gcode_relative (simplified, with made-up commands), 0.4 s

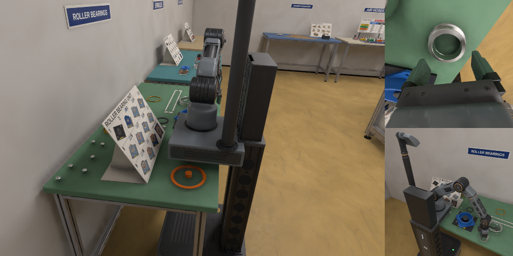R 25 -486 54, 1 0 -100, -86 -50 -1, 88. Base. Camera 8 1005 677, 8 -87 -49, -99 -12 5

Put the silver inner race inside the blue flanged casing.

G91 G1 X2.7 Y-4.7 Z-4.5 A0.0 B0.0 C0.0 S94.0
